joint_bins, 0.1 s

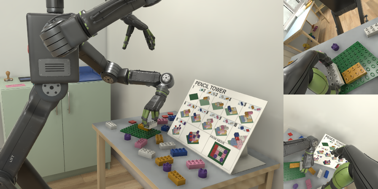R joints 119 9 -86 115 85 -96 106, 358 54 427, 0 0 -100, 100 0 0, 96, tips 15 -12 123, 21 106 124, 4 106 125, -13 107 122, -28 104 102. L joints 46 15 -47 62 75 -103 -109, 441 97 58, 1 -1 -100, 80 60 0, 57, tips 15 -10 124, 23 -82 125, 6 -83 125, -10 -43 56, -22 -41 51. Torso joints 472. Base. Camera 68 -1175 549, 24 94 -26, 97 -24 3

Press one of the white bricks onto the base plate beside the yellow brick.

128 128 128 128 128 128 128 255 128 128 128 128 128 128 128 128 128 128 128 128 128 128 128 127 127 127 125 127 130 126 114 128 128 128 128 128 128 128 128 128 128 128 128 128 128 128 128 128 128 128
